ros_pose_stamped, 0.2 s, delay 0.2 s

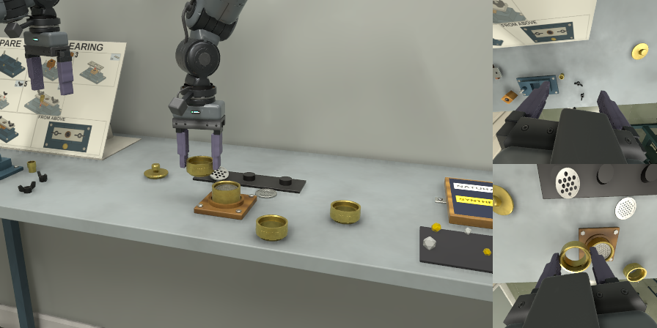R 364 -175 86, 0 0 -100, 41 -91 0, 57. L 324 221 202, 0 0 -100, 0 -100 0, 94. Base. Camera -388 -778 415, 79 52 -33, 55 -84 1
right_pose: {position: {x: 0.3641, y: -0.1747, z: 0.0862}, orientation: {x: -0.978, y: -0.207, z: -0.001, w: 0.001}}
right_gripper: {position: 0.0565}
left_pose: {position: {x: 0.3238, y: 0.2206, z: 0.2015}, orientation: {x: 1.000, y: 0.000, z: 0.000, w: 0.001}}
left_gripper: {position: 0.0940}
base: {forward: 0.0000, left: 0.0000, turn_left: 0.000}

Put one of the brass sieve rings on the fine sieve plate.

right_pose: {position: {x: 0.3675, y: -0.2338, z: 0.0838}, orientation: {x: -0.978, y: -0.207, z: 0.000, w: 0.001}}
right_gripper: {position: 0.0505}
left_pose: {position: {x: 0.3240, y: 0.2207, z: 0.2019}, orientation: {x: 1.000, y: 0.000, z: 0.000, w: 0.000}}
